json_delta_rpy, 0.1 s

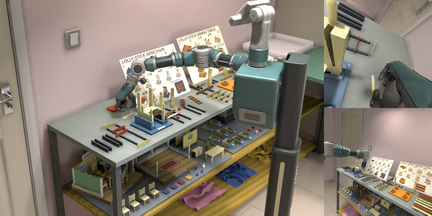R 689 -133 34, -13 -15 -98, 68 71 -20, 14, tips 17 27 106, 17 68 108, 6 43 74, -10 41 66, -22 39 60. Base. Camera -257 1703 1037, 35 -83 -43, -92 -39 1

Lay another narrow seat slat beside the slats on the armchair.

{"arm": {"position": {"x": 0.7, "y": -0.7, "z": 0.1}, "rotation": {"roll": 1.3, "pitch": -1.2, "yaw": -2.7}}}
